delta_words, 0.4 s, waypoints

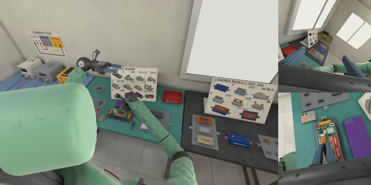R -187 843 715, -50 85 15, 29 0 96, 11. L -149 451 723, 99 12 -11, -6 -33 -94, 110. Base. Camera 916, -3 67 74, 100 4 0

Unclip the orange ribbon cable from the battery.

R left 21 down 19 near 71 tipaway 0 close 11 L near 1 B500500500
